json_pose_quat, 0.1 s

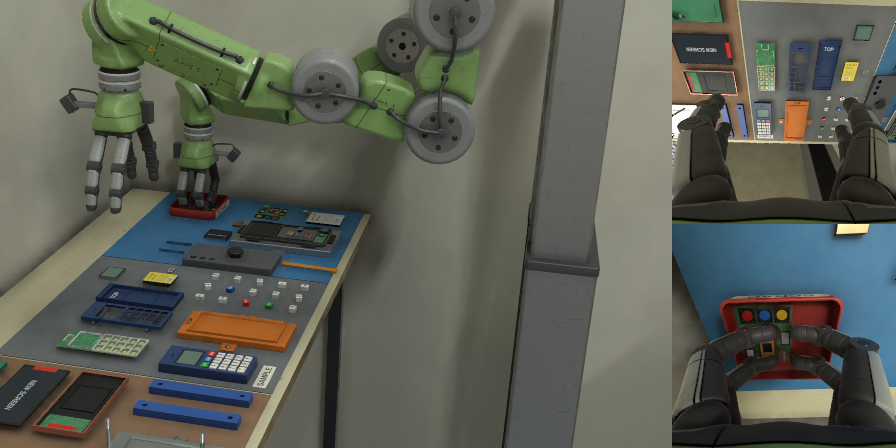R 616 -275 872, 0 0 -100, 2 100 0, 13, tips 18 -15 131, 18 15 130, -18 15 130, -18 -15 130. L 542 283 1110, 0 0 -100, 0 -100 0, 126, tips 18 74 147, 18 -74 147, -18 -74 147, -18 74 147. Base. Camera -27 1606 1616, 17 -92 -37, -98 -20 4
{"right": {"position": [0.616, -0.275, 0.872], "rotation": [0.001, 0.011, 1.000, 0.000], "gripper": 0.013, "thumb": [0.018, -0.015, 0.131], "index": [0.018, 0.015, 0.130], "middle": [-0.018, 0.015, 0.130], "ring": [-0.018, -0.015, 0.130]}, "left": {"position": [0.542, 0.283, 1.110], "rotation": [0.000, -1.000, 0.000, 0.001], "gripper": 0.126, "thumb": [0.018, 0.074, 0.147], "index": [0.018, -0.074, 0.147], "middle": [-0.018, -0.074, 0.147], "ring": [-0.018, 0.074, 0.147]}, "base": [0.000, 0.000, 0.000]}

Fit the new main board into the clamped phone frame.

{"right": {"position": [0.612, -0.276, 0.893], "rotation": [0.000, 0.032, 0.999, 0.000], "gripper": 0.014, "thumb": [0.018, -0.014, 0.130], "middle": [-0.018, 0.014, 0.130], "ring": [-0.018, -0.014, 0.130]}}
